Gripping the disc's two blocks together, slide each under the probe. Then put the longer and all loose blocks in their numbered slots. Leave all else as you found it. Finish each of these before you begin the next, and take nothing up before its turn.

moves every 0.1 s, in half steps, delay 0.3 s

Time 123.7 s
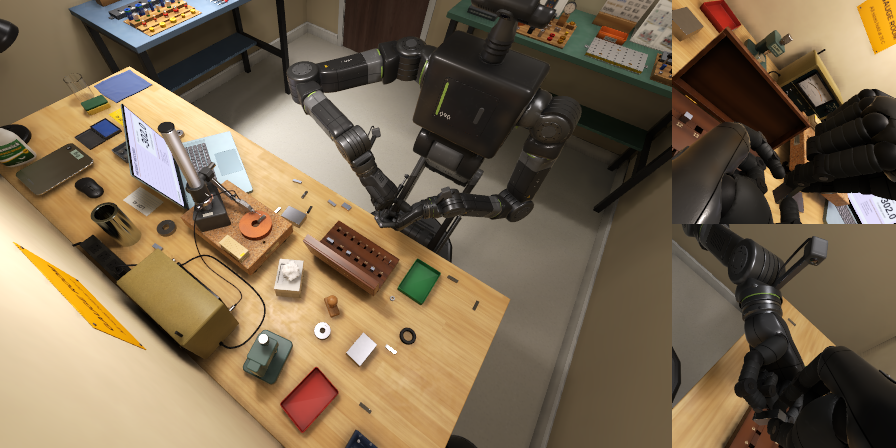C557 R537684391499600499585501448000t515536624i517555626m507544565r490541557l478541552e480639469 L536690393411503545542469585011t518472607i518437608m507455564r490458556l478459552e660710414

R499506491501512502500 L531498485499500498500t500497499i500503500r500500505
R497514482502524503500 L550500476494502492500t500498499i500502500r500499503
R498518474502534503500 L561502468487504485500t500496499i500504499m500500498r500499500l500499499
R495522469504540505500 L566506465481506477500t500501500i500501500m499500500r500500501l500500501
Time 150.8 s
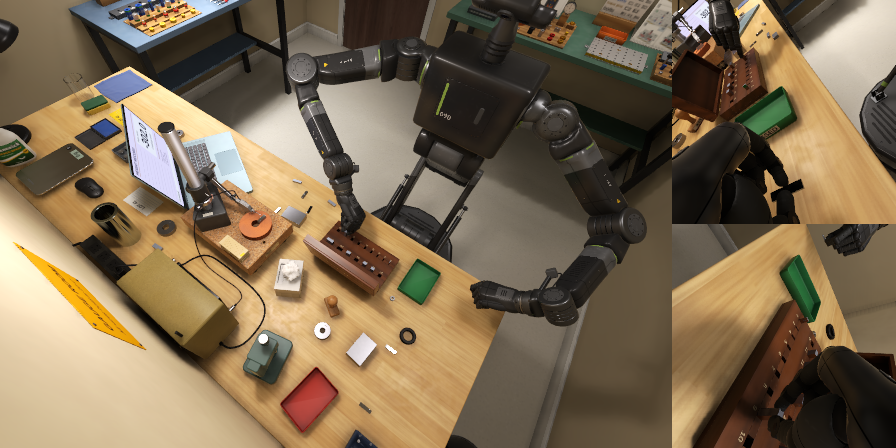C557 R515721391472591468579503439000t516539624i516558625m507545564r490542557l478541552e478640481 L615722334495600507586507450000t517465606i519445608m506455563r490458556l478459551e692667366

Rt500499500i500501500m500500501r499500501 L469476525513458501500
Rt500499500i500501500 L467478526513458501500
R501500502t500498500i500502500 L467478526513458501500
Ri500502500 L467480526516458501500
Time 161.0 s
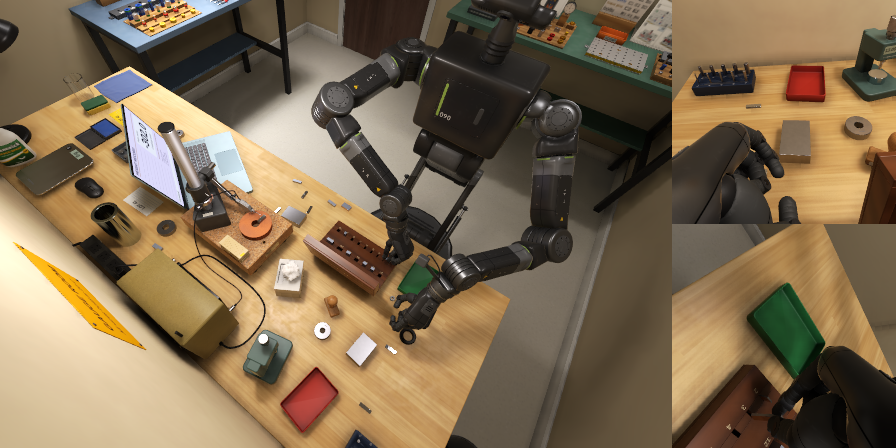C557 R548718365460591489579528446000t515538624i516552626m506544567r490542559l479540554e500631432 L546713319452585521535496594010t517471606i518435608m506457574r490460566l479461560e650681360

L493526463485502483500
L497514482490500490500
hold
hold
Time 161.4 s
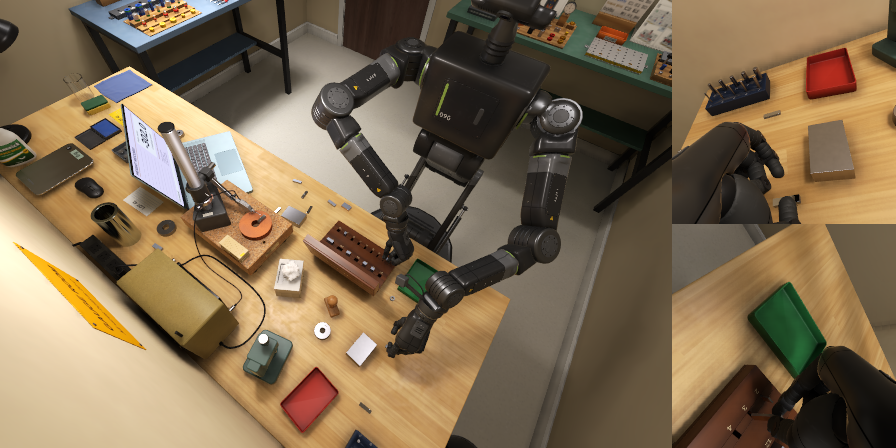C557 R548719364460591489579529446000t515538624i516552626m506544567r490542559l479540554e500631432 L544722302474596506537504593010t517471606i518435608m506457574r490460566l479461560e638676357

hold
L500498503
hold
hold
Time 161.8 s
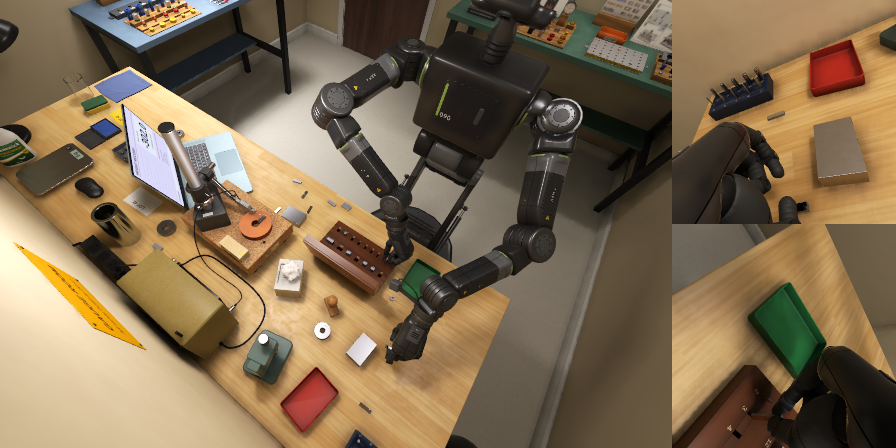C557 R548719365460591489579529446000t515538624i516552626m506544567r490542559l479540554e500631432 L544724299479598502537507593010t517471606i518435608m506457574r490460566l479461560e635676357

R498498504 L499496506
L497496507
hold
Rt502506498i501495498
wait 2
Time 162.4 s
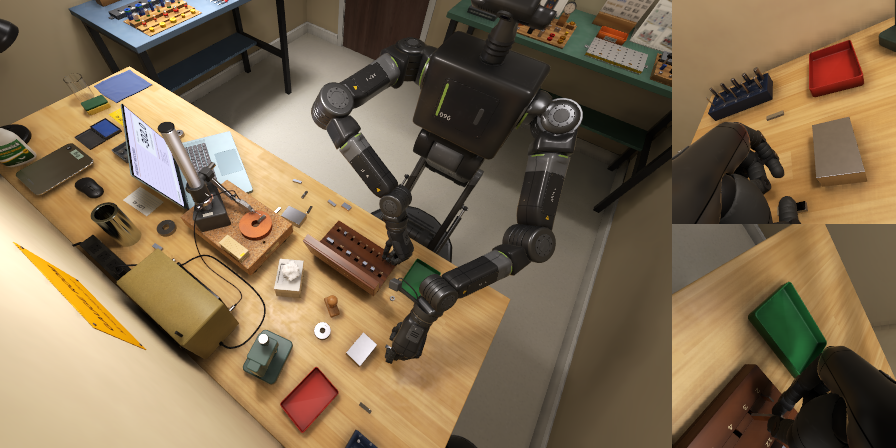C557 R548719365460591489579529446000t515538624i516552626m506544567r490542559l479540554e500631432 L544724300479598502537507593010t517471606i518435608m506457574r490460566l479461560e635676358

L500508503
R501500504498498501500 L502522503
R501502504498496501500 L504538505503502500500e499504506
R502502503 L504542505
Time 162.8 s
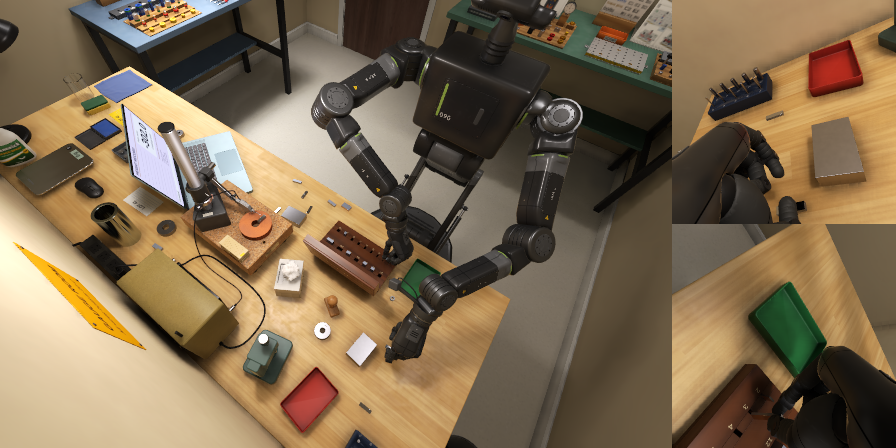C557 R547719365460591489579529446000t516539624i517553626m506544567r490542559l479540554e500631432 L544724300479598502537507593010t517471606i518435608m506457574r490460566l479461560e635676358

R501500502500496500500 L502538503
R501498502500498500500 L501532504
R500500503 L501522504
R500500500 L501514504
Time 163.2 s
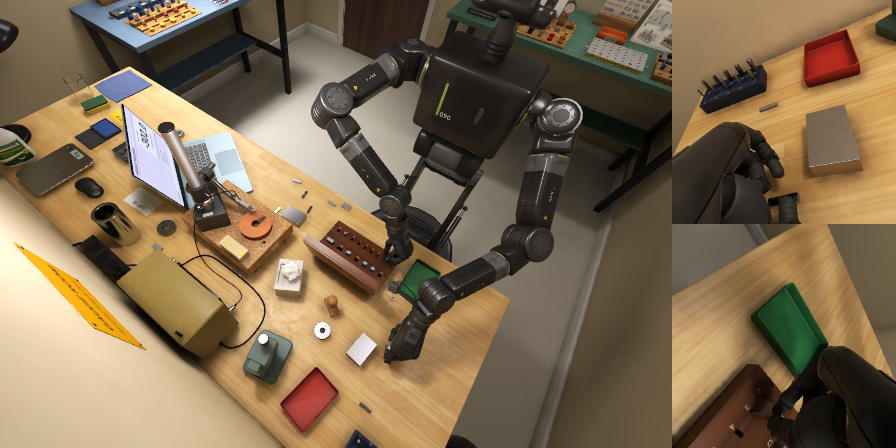C557 R548719365460591488580529448000t516539624i517553626m506544567r490542559l479540554e500631432 L544729300478598503538506592010t517471606i518435608m506457574r490460566l479461560e634677358

R502502499 L500506503
R502502499 Lt500497500i500503500
R502502499 Lt500495500i500505500
R500502500497500500500 Lt500496501
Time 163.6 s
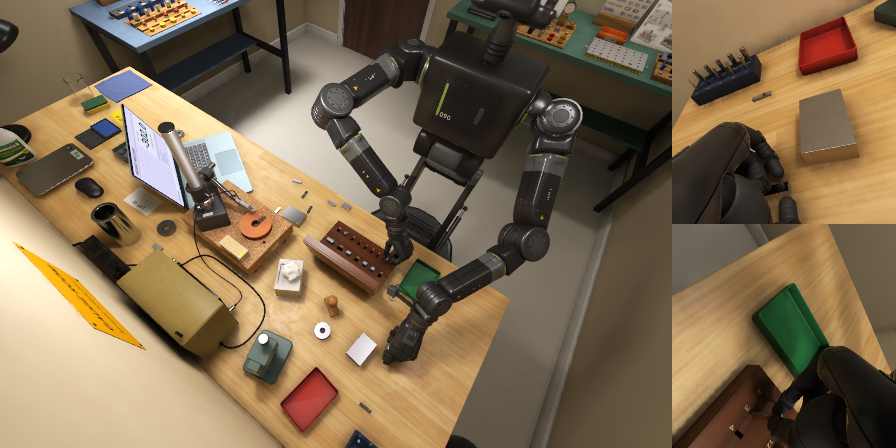C557 R548720365460591488581529448000t516539624i517553626m506544567r490542559l479540554e500631432 L544736301478598503538505592010t517471606i518435608m506457574r490460566l479461560e633679360

R498500501490502497500 Lt500497501i500505500
R497498507484504495500 Li501505500
R495498511474506492500 Lt500498500i501505500
R496498515469504491500 Lt500498500i501505500
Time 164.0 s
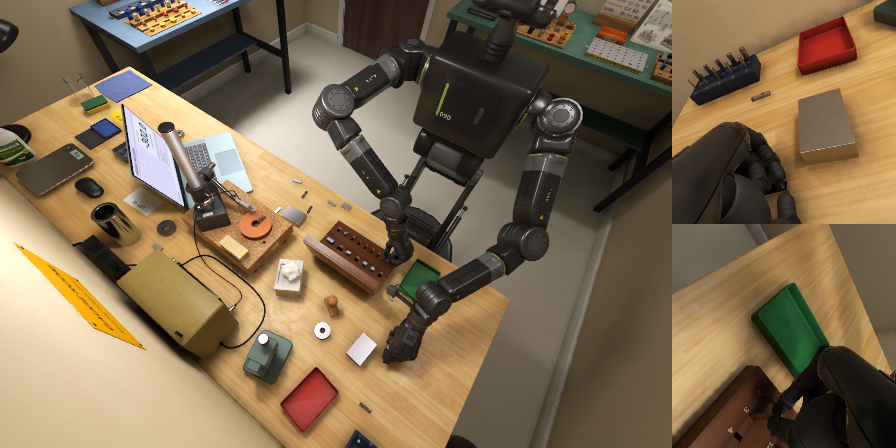C557 R548720364460591487581528448000t516539624i517553626m506544567r490542559l479540554e501632432 L544736301478598503538505592004t517467606i518439608m506457574r490460566l479461560e633679360

R496500515465504489500 Lt500501500i500501499
R496500515465504489500 Lt500499499i500502498m500500499r500500499l500500499
R496502515465504489500 Lt501496498i501504497m500500497r500500497l501500497
R496502515469502491500 Lt501495498i501505497
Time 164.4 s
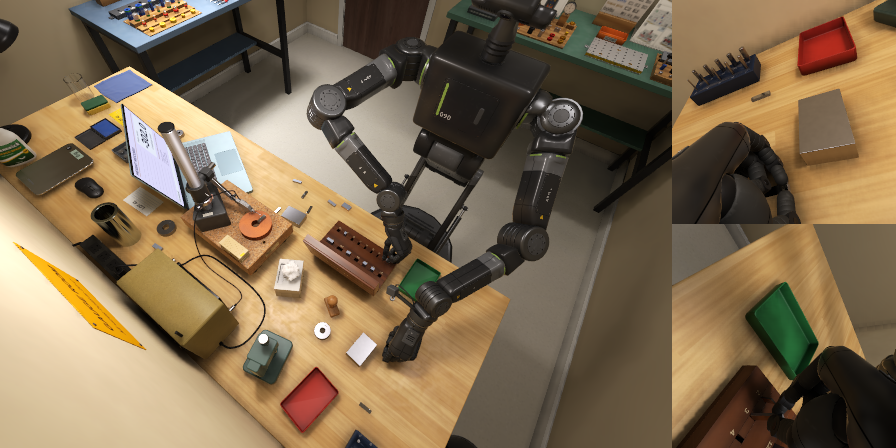C557 R548720365463589475580517442000t516539624i517553626m506544567r490542559l479540554e495637438 L544736301478598503538505592000t517465606i519444609m506457574r490460566l479461560e633679360

R497502510 L502496499t501495498i501506497m500500497r500500497l501499497
R498500504492500499500 L500494493m500500497r500500497l501499497
L500492483t500497499i500504498m500500497r500500497
L498494477t500498500i500503499m500500497r500500497l500500498
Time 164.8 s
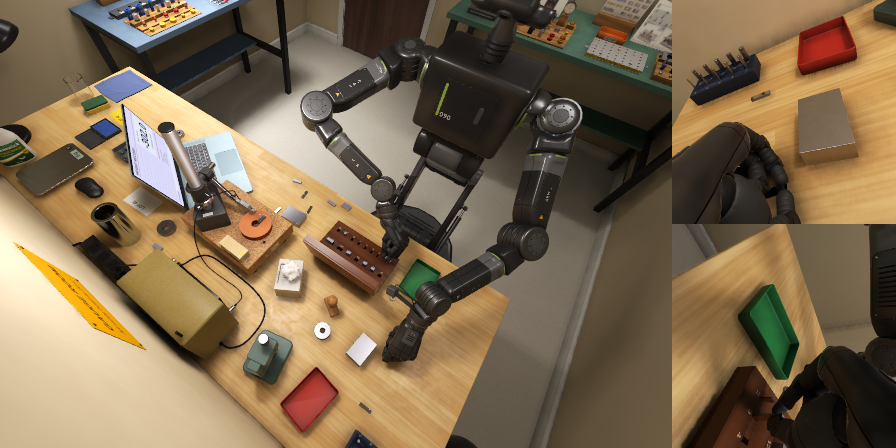C557 R547720367468585458579499439000t516539624i517553626m506544567r490542559l479540554e489652452 L544736301478598503538505592000t518465605i519445608m506457572r490460564l479461558e633679360

L498496474r500499498l500499499
Rt500506498 L498496477m500499499
L499500481r500499499
L501502487t500498499i500502499r500499500
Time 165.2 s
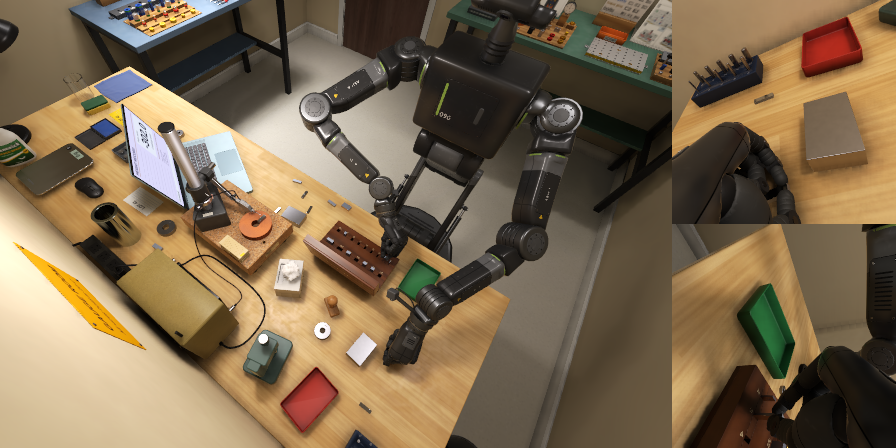C557 R547721367469583453579494439000t516539624i517553626m506544567r490542559l479540554e489654455 L544736298478598503538505592000t518465606i519445608m507457567r490460560l479460554e631677359

L500502493t500499500i500501500r499500500
Lt500501500i500499500m500501500r500501500
Lt500502500i500498500
Lt500502500i500498500
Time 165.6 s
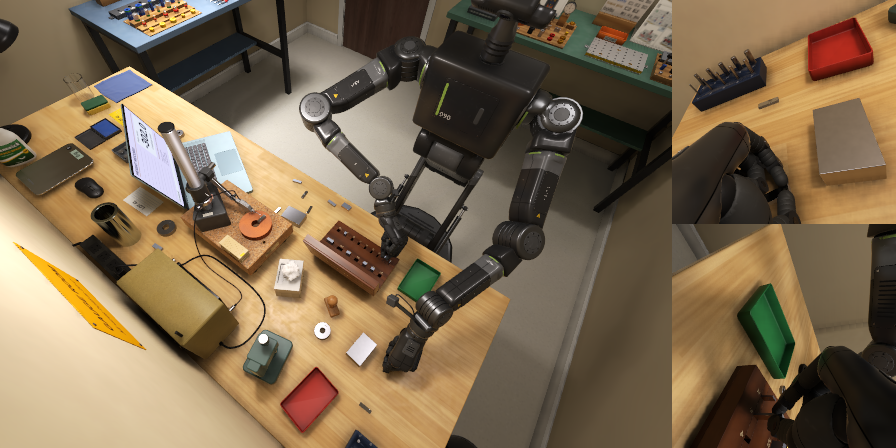C557 R547721367469583453579494439000t516539624i517553626m506544567r490542559l479540554e489654455 L544736294478598503538505592000t518465606i519445608m507456566r490459559l479459553e628675359

R501498502 Lt500503500i500497500
Lt500506501i499493500m500500501r500500501l500501501
Lt500508502i499493500m500500504r500500502l500501502
Lm500500506l500500503
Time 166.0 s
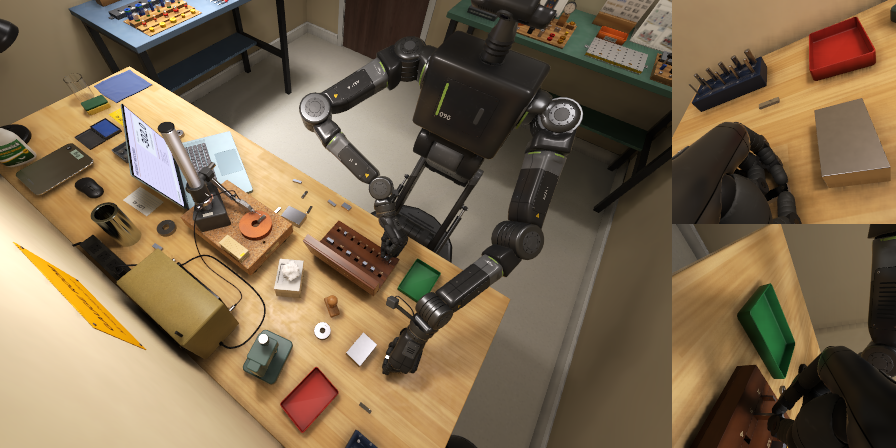C557 R547721367469583453579495439000t516539624i517553626m506544567r490542559l479540554e489654455 L543736293478598503538505592002t518467606i519444608m507457566r490460559l479459554e627675359

Lt499505501m500500505r500500502l500500503
Lm500500503r500500502
Lm500500502r500500502l500500502
Lr500500502
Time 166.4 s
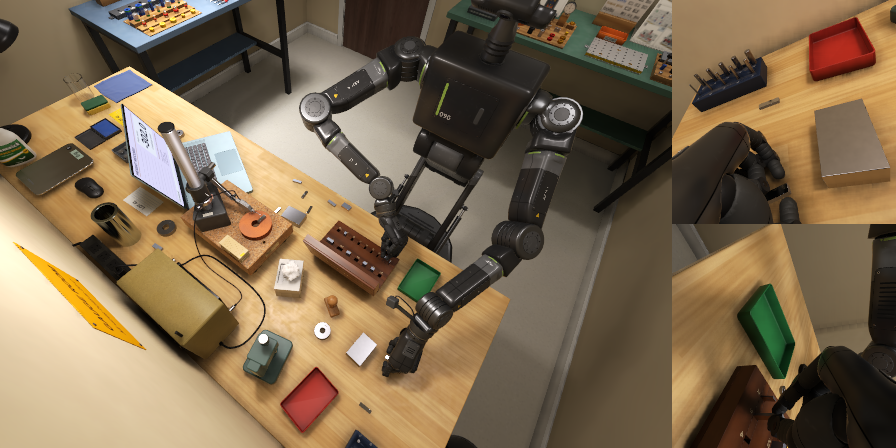C557 R547721367469583453579495439000t516539624i517553626m506544567r490542559l479540554e489654455 L543736293478598503538505592011t518473606i518436608m507457570r490460561l479460555e627675359

Lr500500502
L502498503t499501501r500500502l500501501
L502488503
L501474502t499500501
L500454500496500495500t500499500
L500442500495500489500t501496500l501500500
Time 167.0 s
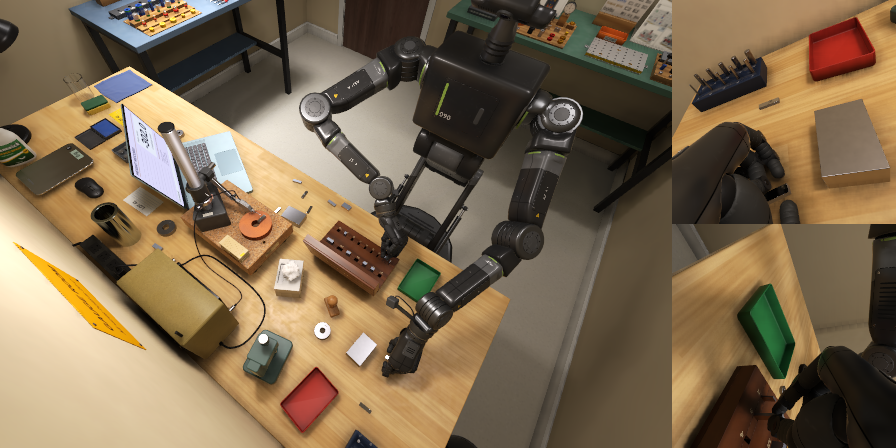C557 R547721367469583453579495439000t516539624i517553626m506544567r490542559l479540554e489654454 L543736293478598503538505592013t517474606i518436608m507457574r491460565l478460559e627675359

L505438496490500480500
L510444490488500474500
L509468491488500477500
L505496496493500483500
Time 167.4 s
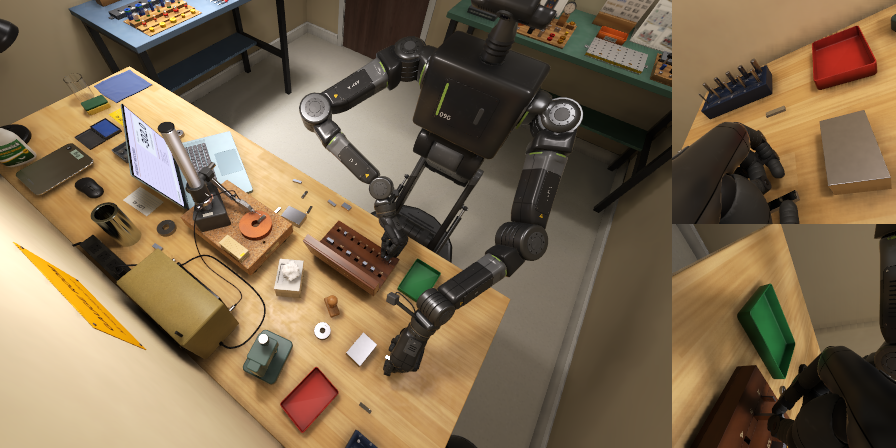C557 R547721367469583453579495439000t516539624i517553626m506544567r490542559l479540554e489654454 L544729293482598501538506592012t517473607i518436608m507457574r490460566l478461559e629673357

L503510500
hold
hold
hold
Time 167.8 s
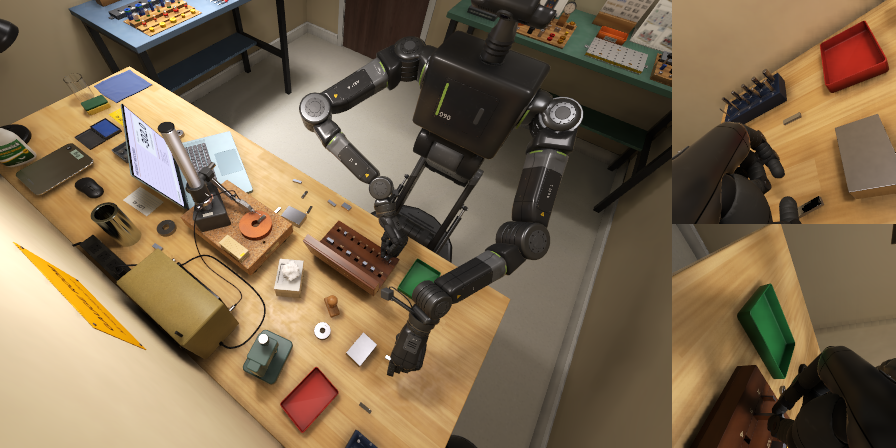C557 R547721367469583453579495439000t516539624i517553626m506544567r490542559l479540554e489654455 L546723291496600494539507592010t518471607i518436608m507457574r491460566l479461559e626670356

hold
R501500504496500501500t500507498i501493498 L501510504500502500500
R499502506493500500500t501511496i502490496m500501498r500501499l500501498 L505524506
R500504507491500501500i502489496r500501498 L506540508500504500500
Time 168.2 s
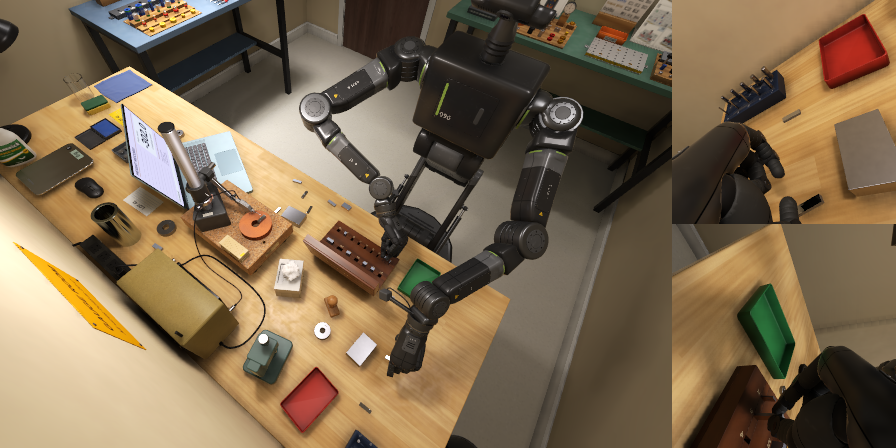C557 R547721367469583453579495439000t516539624i517553626m506544567r490542559l479540554e489654455 L546724291498600494539506592010t518471607i518436608m507457574r491460566l479461559e625670356

R500504507490500503500t501511496i502489496m500501498l500501498 L506544508498506501500
R501508504m500500498r499501498 L505542506e497508507
R501512502t501508498i501491497 L505532504e494504502
R500508500t500503499i500497499m500500501r500500501 L501522502
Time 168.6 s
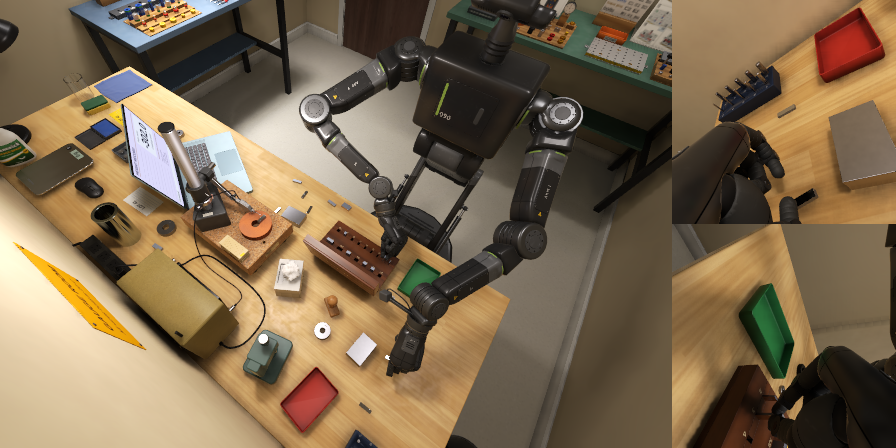C557 R547721368469581451579493439000t516540624i517553626m506544565r490542558l478541553e489657457 L546727291498600494540506591010t518471607i518436608m507457574r491460566l479461559e625671357

R501504502t500499500i500501500l500500501 L501516502
Rt500499500 L501506502500500500500
R501500502t500498500i500502500
Rt500498500i499502500
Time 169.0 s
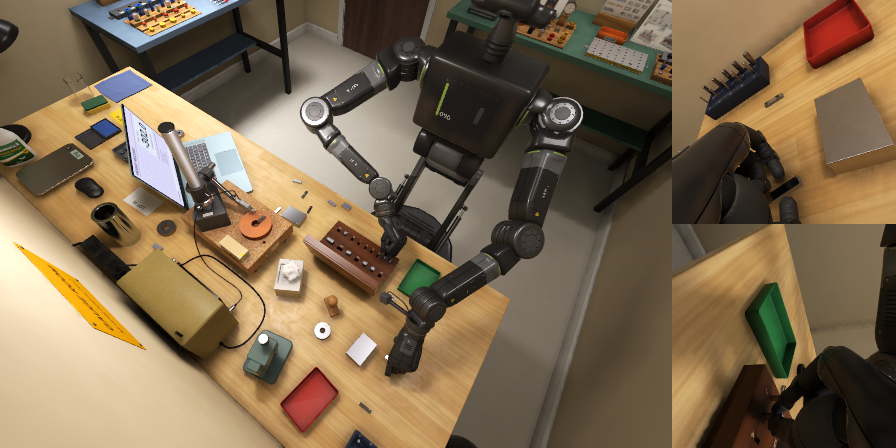C557 R547723368468579448579492439000t516540624i517553626m506545563r490543557l478542552e489660459 L547735292497600494542507590010t518471607i518436608m507457574r491460566l479461559e625673358

Rt500497500i499504500
Ri499505500m500500502r500499501l500499501 Lt500499500i500503500
Rm500499505r500498504 Lt500497500i500505500
Rt500499500m500500504r500500504l501498503 Li500505500
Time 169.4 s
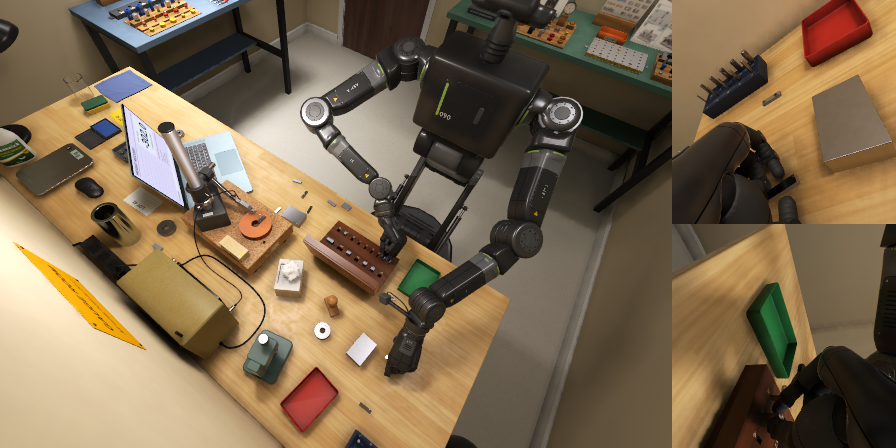C557 R547724368468579447579492440000t515537624i517555626m506545565r490543558l478542552e489661459 L547736292497600494542507590010t517471606i518436608m507457574r491460566l479461559e624673358

Rm500500502l501499503 Lt500497501i501505500
Rm500500502r500500502l501499503 Lt501497501i501505500
Ri499502500r500498502 Li501505500
Rm500500502r500499501l500500502 Lt500497500i500505499
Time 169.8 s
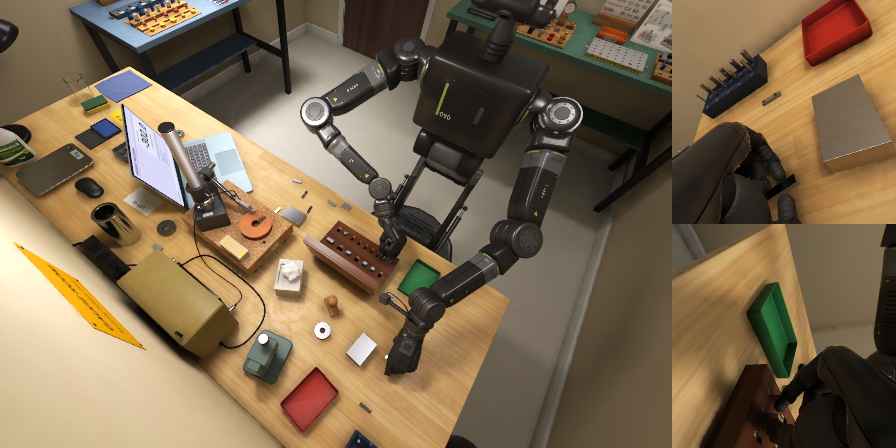C557 R547724368468579448579492439002t515535624i516559626m506544569r490541561l478540554e489661459 L547736292497600494542507590005t517469606i518440608m507457574r491460566l479461559e624673358

Rm500499501r500499501 Lt500501500i500501499
Rm500499501 Lt500499499i500502498m500499499
Lt501496498i501504497m500500497r500500497l500500498
Lt501495498i501505497m500500497
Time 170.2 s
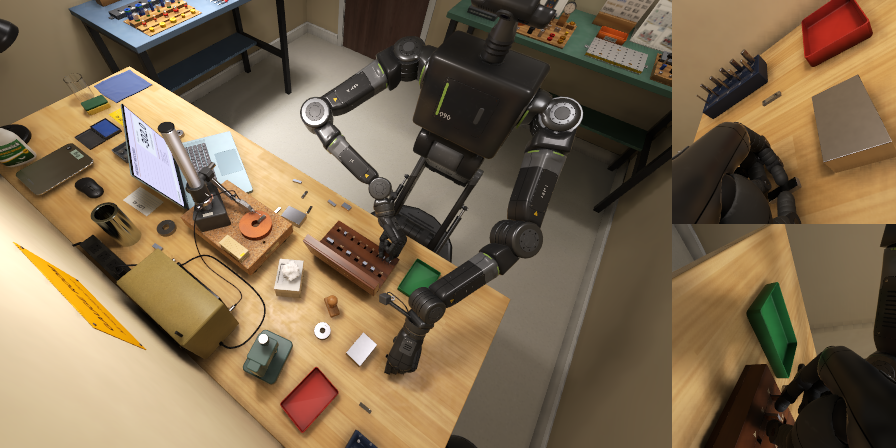C557 R547724368468579448579492440002t515534624i516559625m506544571r490541564l478539558e489661459 L547736292497600494542507590000t517466606i519445608m507457574r491460566l479461559e624673358

R501496502i500502500 Lm500500497r500500497l501500497
Ri500503500 Lt500495498i501506497m500500497r499500497
R501494502 Lm500500497l501499498
R502494499 Lm500500497r500500497l500500498
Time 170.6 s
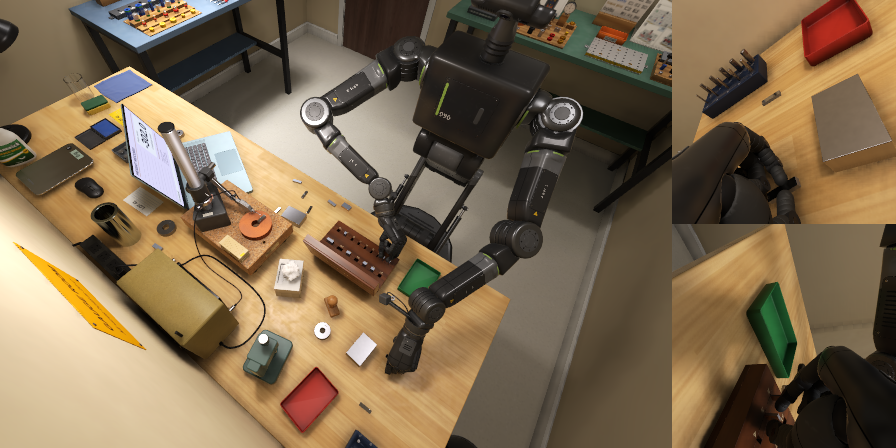C557 R547724368468579448579492440002t515534624i516559625m506543572r490540564l478539558e489661459 L547736292497600494542507590000t518465605i519445607m507457571r491460563l479461557e624673358

R502484499
R501474502i499501501 Lm500500497r500499497l500500498
R499458506502498496500
R494446512507498493500i500499500m500500501r500500501e479440498
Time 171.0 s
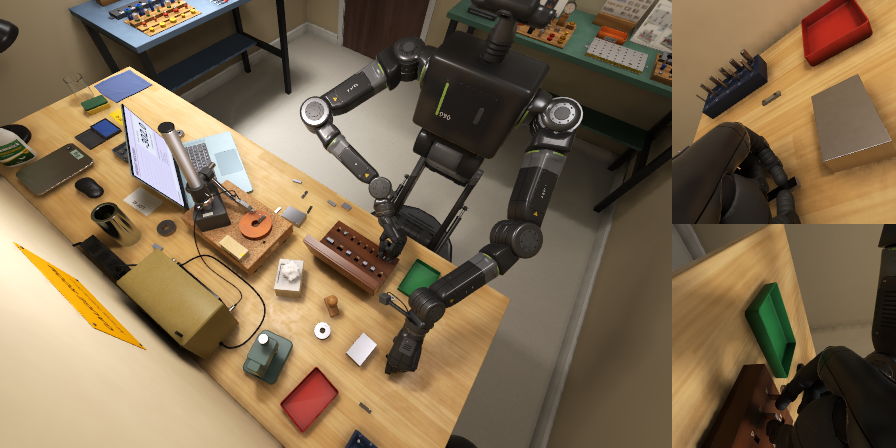C557 R547723368468579448579492439002t515534624i516560625m506543572r490540564l478539558e489660459 L547736292497600494542507590000t518465605i519445608m507456567r490460560l479461555e624673358

R485426523512494486500m500500502l501500501e467404506 L501496502m500499498r500499498l500499498
R479410535518492480500i500498500r500500501 L501490502
R474406546520490476500i500499500r500500501 L501484502
R474408549520490476500 L501478502r499498499l500499499
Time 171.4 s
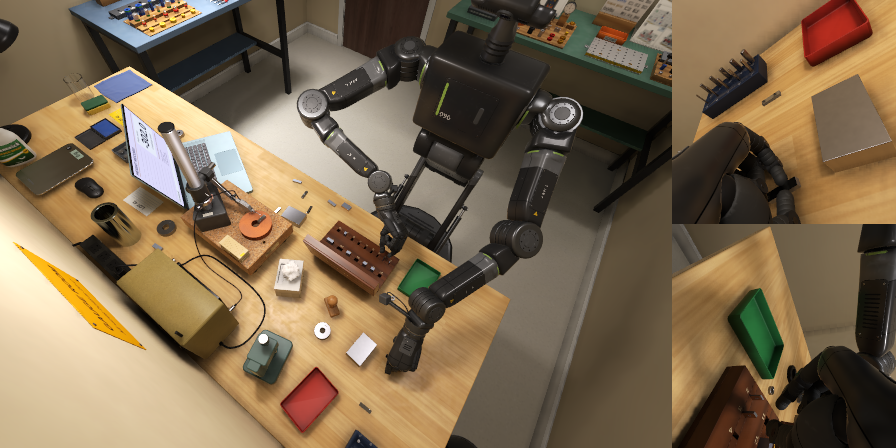C557 R546714369472581449580490440003t515534624i515561626m506543573r490540565l478539558e487654458 L547736292497600494542507590000t518465605i519445608m507456565r490459558l479460553e624673358

R478430541516492481500 L503478500
R487454527511494487500 L503478500
R493474517509496491500 L501482502
R493474515507498493500 L500482503
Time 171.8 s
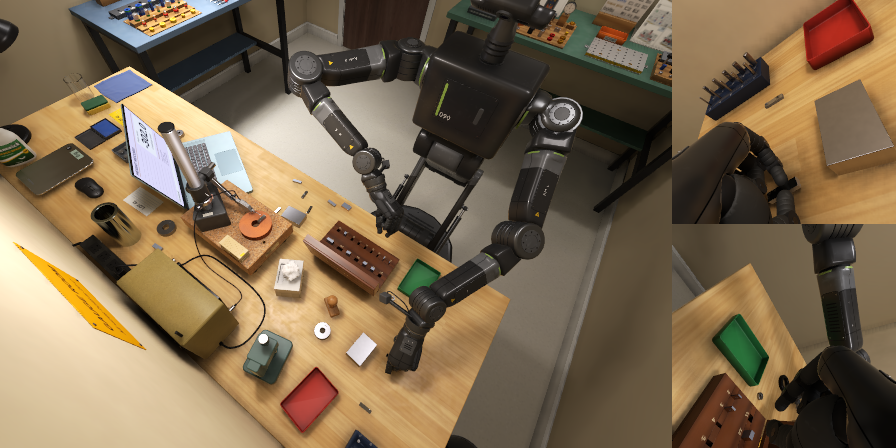C557 R542698378488590458582485444002t515534624i516560626m506543574r490540566l479539559e481629464 L547734292497600494542507590000t517465606i519445608m507455563r490457556l478459551e625673358

R495476514505498494500 L501482502
R493476515505498494500 L501480502
R492474513504498495500e544408478 L501480502
R491472514504498495500e531432495 L503482500
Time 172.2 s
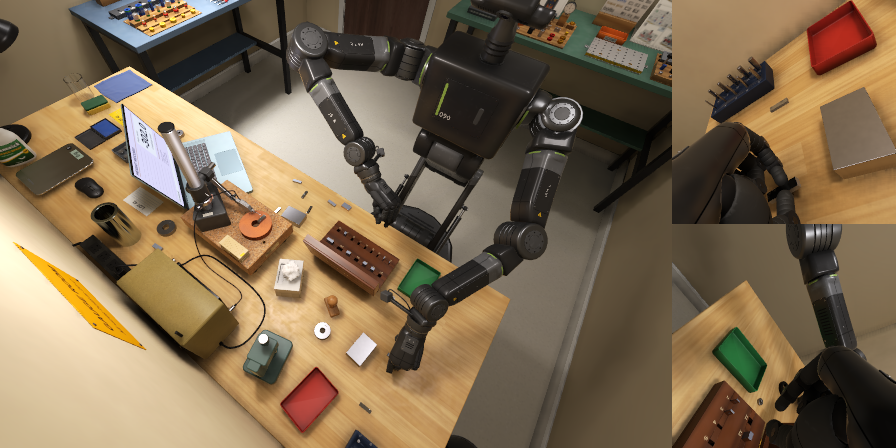C557 R540692382494592462582483445002t515534624i516560626m506543574r490540566l479539559e482611465 L547731292497600494542506590000t517465606i519445608m507455563r490457555l478458551e627672357

R491468521507496493500e517456513 L503482500
R487462527512494489500e507466527 L501480502
R483456532513494488500e501474539 L500478503
R483458532512496489500e496484542 L500482503
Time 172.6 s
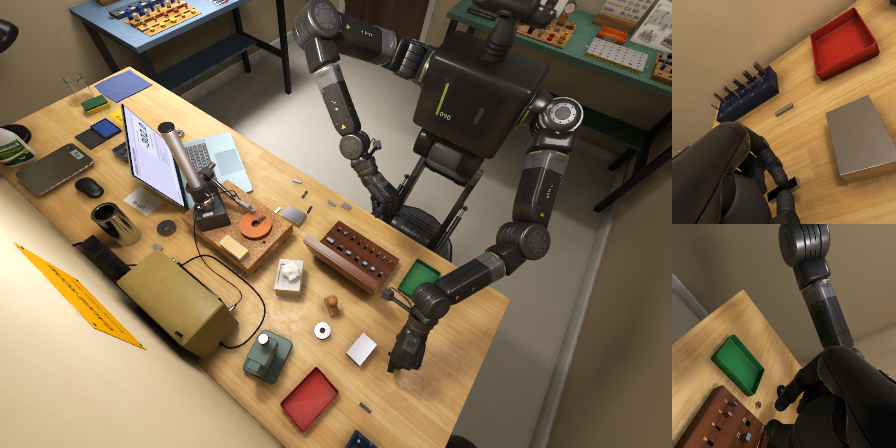C557 R539688384498593464582481446002t515534624i516560626m506543574r490540566l479539559e489595462 L547728292497600494542507590000t517465606i519445608m507455563r490457555l478458551e627671356

R486462528510496490500e495488538 L500488503
R490470520507496493500e498494524
R495482511505498496500e499496513
hold
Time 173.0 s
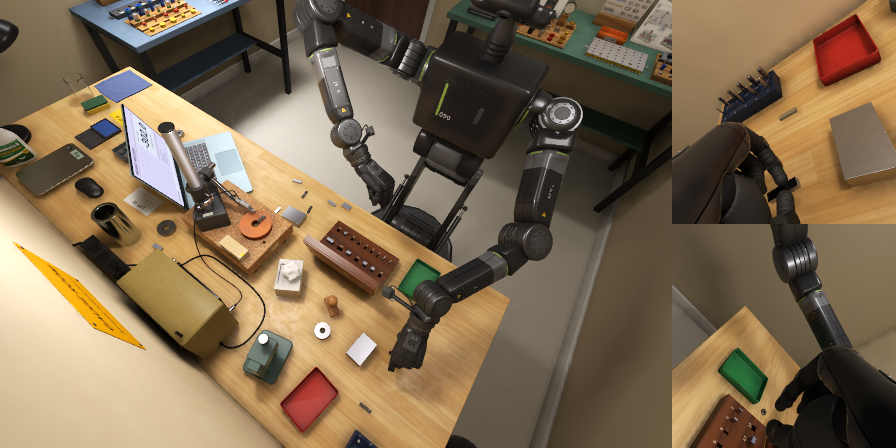C557 R536680389506595470583478448002t515534624i516560626m506543574r490540566l479539559e489590470 L547724292497600494542507590000t517465606i519445608m507455563r490457555l478458551e628670355

R503498500
hold
hold
hold
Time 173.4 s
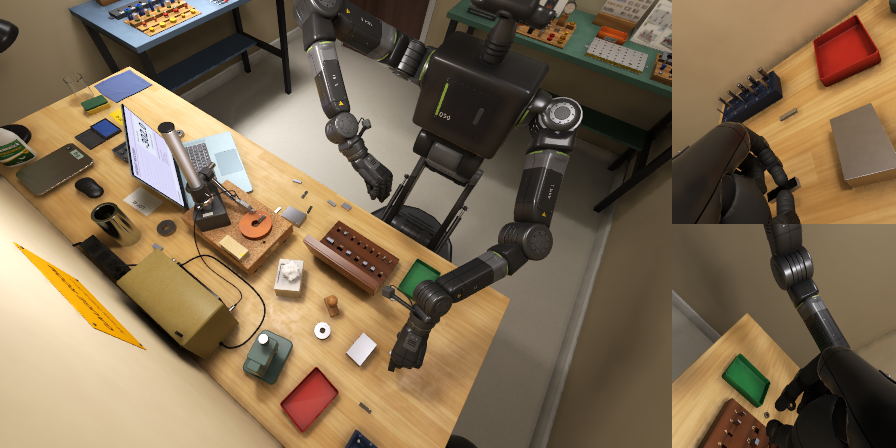C557 R535676392510596474583478448002t515534624i516560626m506543574r490540566l479539559e489589473 L547724292497600494542506590000t517465606i519445608m507455563r490457555l478458551e628670355

L503498500
R504498499 L504498499
hold
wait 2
R502498503500494500500t500498500i500501500 L503488510504500505500
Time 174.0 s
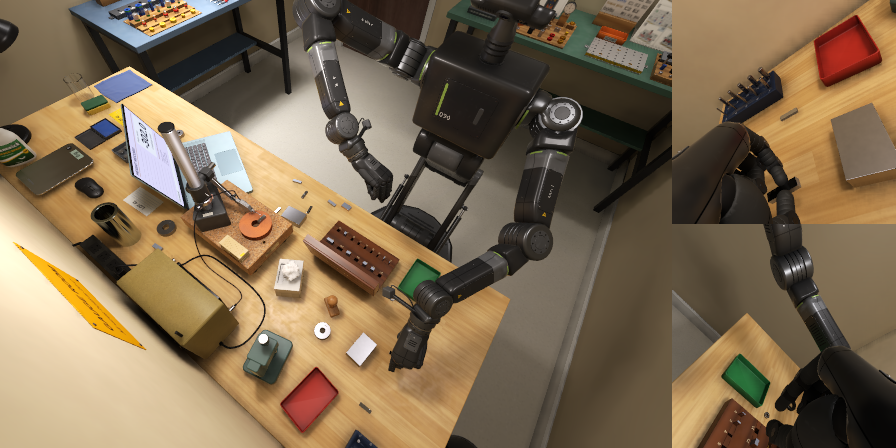C557 R535676392510596474583478448002t515534624i516560626m506543574r490540566l479539559e489589473 L547724292497600494542507590000t517465606i519445608m507455563r490457555l478458551e628670355

R502498503501486502500t500495500i500504500 L505480524507498510500
R503496500501476504500e497512485 L507466544514496519500
R503496498501466504500e492522481 L507458561520496528500
R504498499502460506500e489530478 L510452575523496532500
R504500499502458506500e491534474 L508458583525496534500
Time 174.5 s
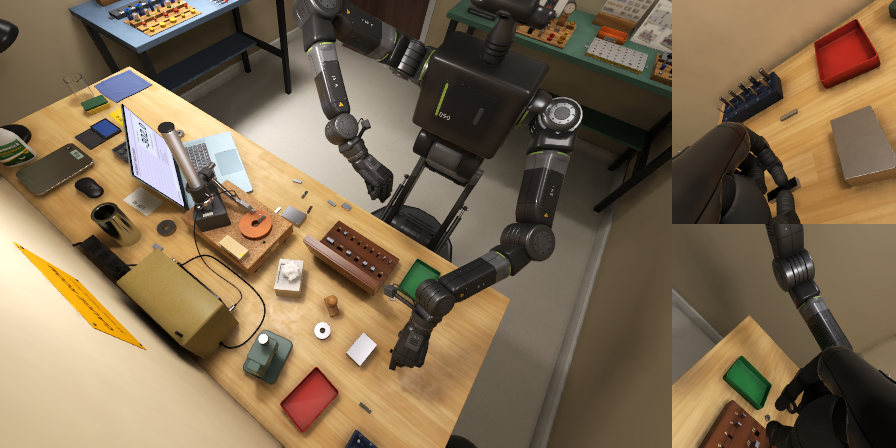C557 R535676392510596474584478450003t515533624i516560625m506543574r490540566l479539559e489589472 L547723293495600495542506591000t517465606i519445608m507455563r490457555l478458551e631671355

R504498499503458508500e492538471 L507464589526496536500
R504496499503460508500e493536470 L507466589527496534500
R504496499501472509500 L507468591527496534500
R506498501501488512500e504504485 L507470591527496534500
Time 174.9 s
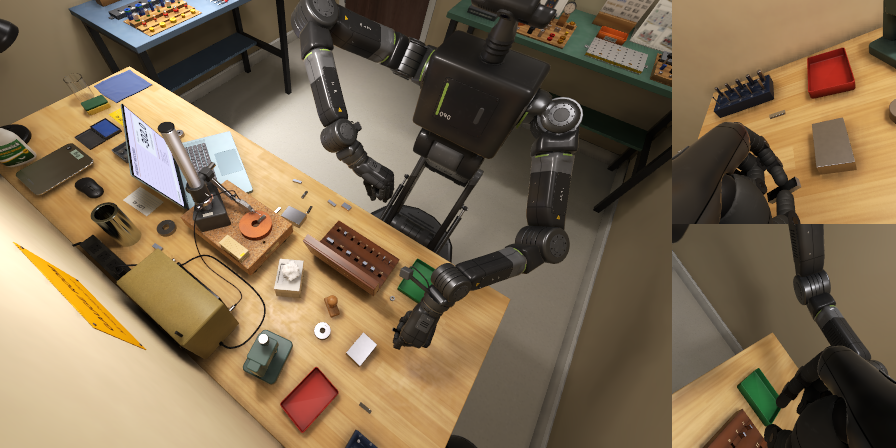C557 R536676392513597478595482474009t515530624i516563626m506543574r490540566l479539559e487594468 L548714308475596510538501592000t517465606i519445608m507455563r490457555l478458551e644675356

R508498501501510512500e502494503 L506474594526496536500
R508498501499530513500e500488517 L506472594526496536500
R507496500497540512500 L504474594526496536500
R508496501497542512500 L502474595526496536500
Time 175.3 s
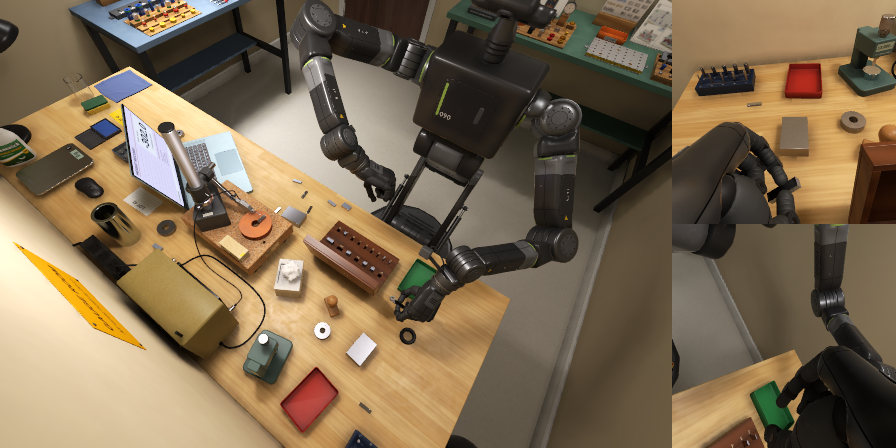C557 R536676391511598482599488493009t515530624i516563626m506543574r490540566l479539559e487598464 L549708325453585524536493593000t517465606i519445608m507455563r490457555l478458551e655681360

R508496501498540511500 L501476593526496536500
R507498500498538511500 L501478593526496536500e534536554
R504498499497532510500 L501478593526496536500
R504498502497522507500 L499478594525496534500
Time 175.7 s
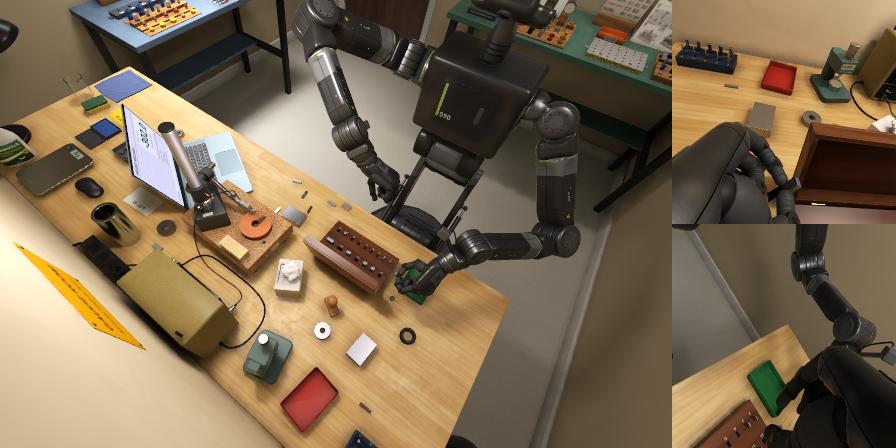C557 R537676391500598481596495474009t515530624i516563626m506543574r490540566l479539559e489592467 L549703342436569534535487593000t517465606i519445608m507455563r490457555l478458551e664688368

L495478595525496534500
R500498503501504502500 L492480595525496534500
L486480594527494534500
R500498500 L479480590525494534500
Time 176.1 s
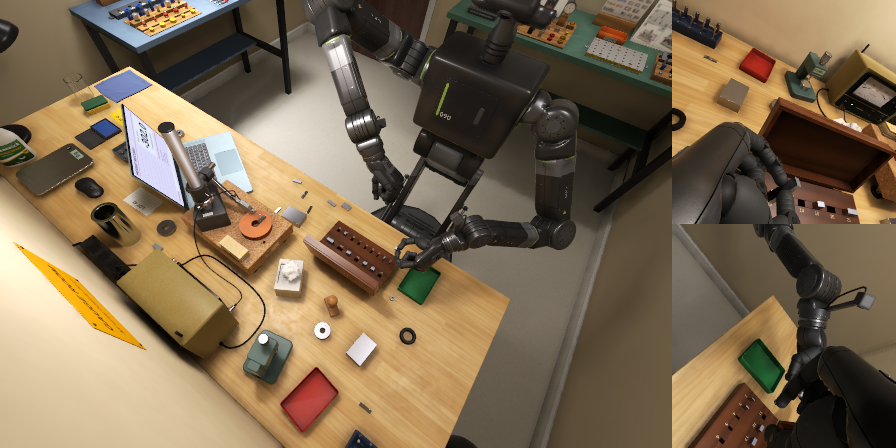C557 R538676391488597481587501451009t515530624i516563626m506543574r490540566l479539559e496582466 L549697362420542543537478590000t517465606i519445608m507455563r490457555l478458551e670695380

L464478583521496529500
L451478572516498523500
L449482552509500513500
L458488531504500505500
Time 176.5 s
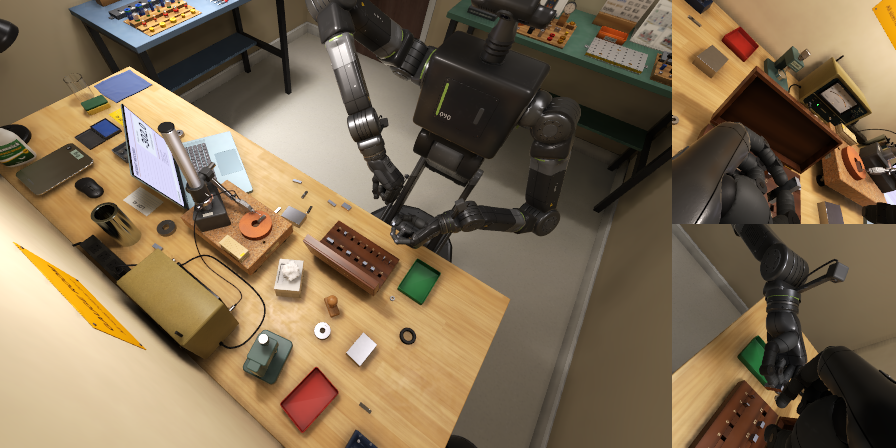C557 R538676391487597482586502449009t515530624i516563626m506543574r490540566l479539559e497580465 L546693380412515545539471587000t517465606i519445608m507455563r490457555l478458551e670704399

L475494513501500502500
hold
hold
hold
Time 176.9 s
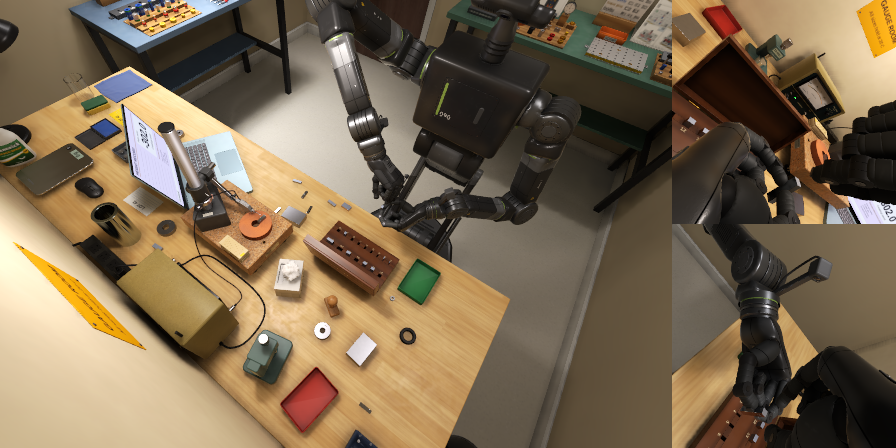C557 R538676391487597482586502449009t515530624i516563626m506543574r490540566l479539559e497580465 L537689391411502545542469586000t517465606i519445608m507455563r490457555l478458551e661709411

hold
hold
R499500498 L499500498
hold
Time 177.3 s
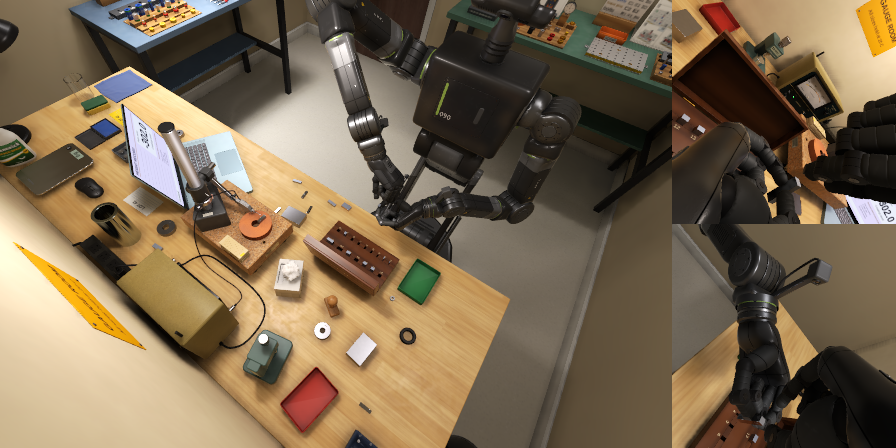C557 R538676391487597482586502449009t515530624i516563626m506543574r490540566l479539559e497580465 L536689392410502544542469585000t517465606i519445608m507455563r490457555l478458551e659710412

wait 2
R498508501499498498500
R496518501498498497500
R494526499498496497500
R494526499498498497500
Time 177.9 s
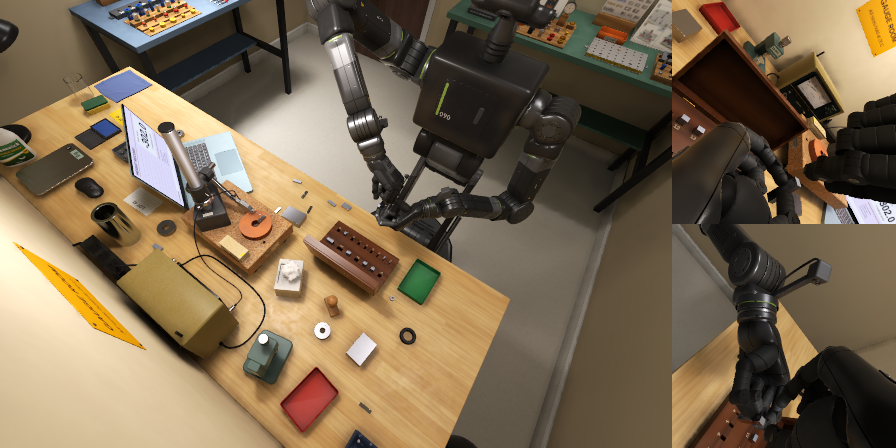C557 R538676391487597482586502449009t515530624i516563626m506543574r490540566l479539559e497580465 L536689392410502544542469585000t517465606i519445608m507455563r490457555l478458551e659710412

R497524500
R500518500499500498500t500502500i500497500
R501510502t500505500i500495500
R500504500i500495500
